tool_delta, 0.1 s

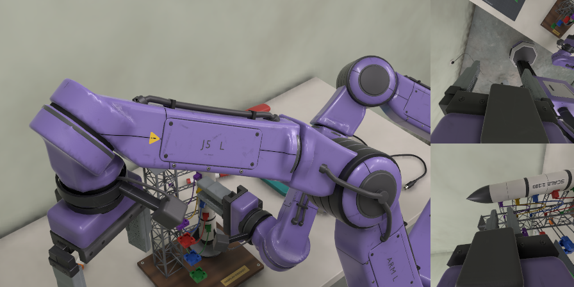R -28 878 882, -69 0 72, 1 100 0, 22. L -127 570 445, 0 100 0, 57 0 82, 94. Camera 1132, -1 65 76, 100 1 0

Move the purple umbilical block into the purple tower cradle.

R500500507501500501500 L500500500
